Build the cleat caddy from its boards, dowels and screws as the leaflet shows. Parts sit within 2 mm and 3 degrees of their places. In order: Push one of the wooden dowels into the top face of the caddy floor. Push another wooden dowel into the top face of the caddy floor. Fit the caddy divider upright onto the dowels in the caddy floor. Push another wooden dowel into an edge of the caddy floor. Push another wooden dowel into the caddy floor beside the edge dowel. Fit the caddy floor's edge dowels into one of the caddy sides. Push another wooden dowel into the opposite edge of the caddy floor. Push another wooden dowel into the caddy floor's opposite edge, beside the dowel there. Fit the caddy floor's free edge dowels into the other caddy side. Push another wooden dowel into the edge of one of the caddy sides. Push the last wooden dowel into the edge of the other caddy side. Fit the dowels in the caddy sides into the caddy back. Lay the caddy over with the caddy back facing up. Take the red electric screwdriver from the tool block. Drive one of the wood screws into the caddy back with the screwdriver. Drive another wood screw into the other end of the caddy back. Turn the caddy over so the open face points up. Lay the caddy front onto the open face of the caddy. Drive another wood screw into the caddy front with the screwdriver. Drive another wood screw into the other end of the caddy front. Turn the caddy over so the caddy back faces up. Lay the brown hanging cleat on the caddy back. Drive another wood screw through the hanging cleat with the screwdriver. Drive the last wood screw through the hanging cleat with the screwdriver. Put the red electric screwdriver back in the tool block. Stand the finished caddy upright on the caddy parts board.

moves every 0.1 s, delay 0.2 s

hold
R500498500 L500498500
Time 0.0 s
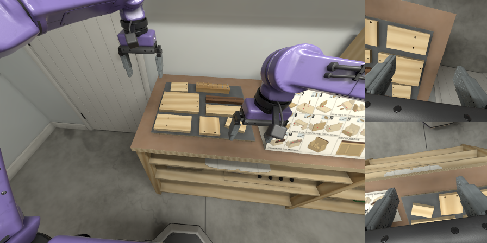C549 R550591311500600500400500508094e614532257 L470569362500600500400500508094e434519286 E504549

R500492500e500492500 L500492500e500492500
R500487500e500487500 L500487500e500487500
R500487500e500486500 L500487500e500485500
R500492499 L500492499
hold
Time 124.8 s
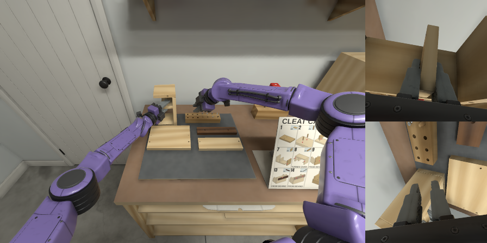C543 R518616400461579547506553416019e592555312 L482617414554498584499400498022e433596290 E485543

hold
L501521501
L501522501
L501523501
hold
L501524501
hold
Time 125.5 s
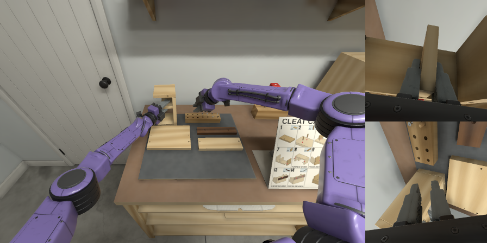C543 R518616400461579547506553416019e592555313 L482617414554498584499400498022e434596290 E485543

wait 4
R500505506
hold
hold
R501506508501499499500 L501512501
R502507509502497496500 L501500501
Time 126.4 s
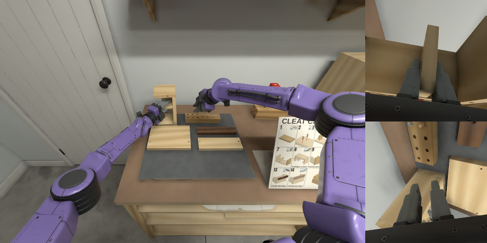C543 R518617400461579547506554416019e592555313 L482617414554498584499400498022e434597291 E485543

R503508510504494493500 L496483498e466495496
R504507509505492490500 L490464493500501497500
R505505506507489487500 L479445480507503489500
R505504503508487485500 L470432466513505481500
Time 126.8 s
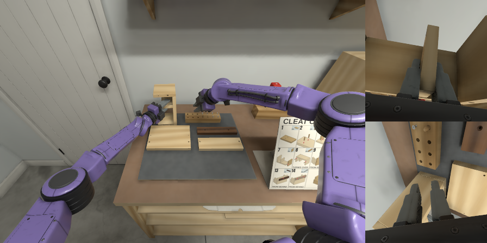C543 R519619400463580548513555418019e591555310 L481615411554501584500400501022e426595286 E485543

R506505504509485483500 L466434455519507472500
R507507508509485482500 L465439450522508467500
R508509510509484481500 L468449447523509462500
R509509510509484481500 L470458443521509461500
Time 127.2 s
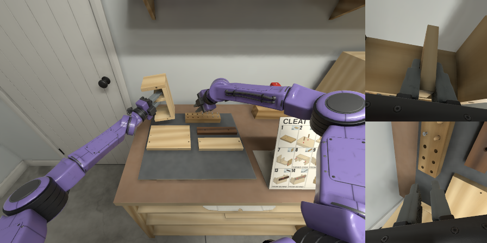C543 R521620403470581550535558427019e589555312 L472595401556474579474404487022e409600281 E485543

R510508509509483480500e494504504 L473467434518508463500
R510507508509483480500 L475475426513505467500
R509508509509483480500 L482485424506502479500
R508508509508483480500 L490494426498500492500
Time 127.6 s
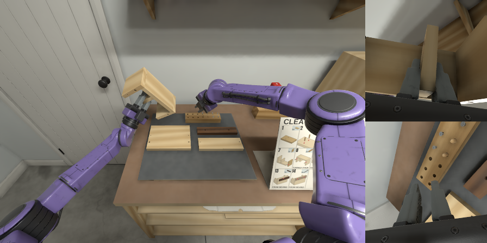C543 R524624406479582553563553443019e586556313 L462583378542437566435429474022e402614269 E485543

R508509510508483480500 L501504431492497509500e463519438
R509509509507483480500 L509512436488496520500e467513439
R509510509507484481500 L515516446488496526500e476510447
R509509509506484481500 L517516457489498526500e484507459
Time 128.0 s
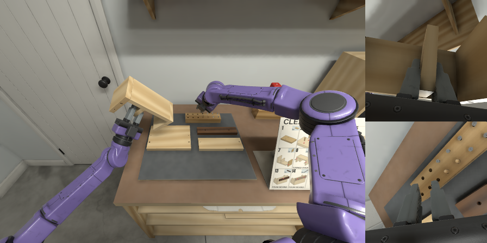C543 R526626409486581556580543459019e584557315 L461585360543445572440423478022e391622250 E485543

R508509508506484482500 L518514467492499524500e485496474
R507509508505485482500 L519513473494501521500e476476488
R506509508505485482500 L520514476495502520500e468455500
R506509507505486483500 L520517477494501521500e467443507
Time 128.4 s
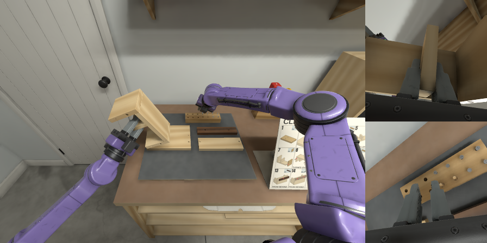C543 R529629413493580560594525478019e581558316 L466591347554470578466407487022e385621240 E485543

R506509506504487484500 L520524478492501522500e473442510
R505508505504488486500 L521529479491500523500e481446513
R505508505503490488500 L522537481492500520500e492467513
R504509504503492490500 L522544485495500514500
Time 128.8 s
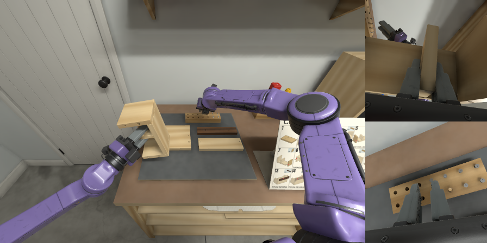C543 R531632415498578563599508493019e579559317 L473599340560491580490401496022e375602243 E485543

R503511503502494493500 L518546489497501508500
R502511502 L511542494
R501509501 L505530497
L502517498
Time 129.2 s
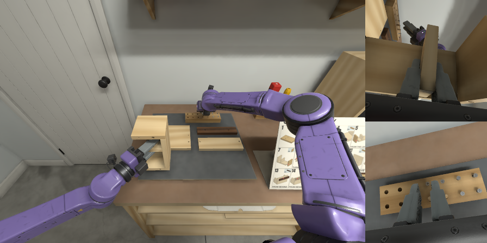C543 R532635416500577564600501500019e578560318 L478613337561500580500400499022e376602245 E485543

R500501499500500499500
hold
hold
hold
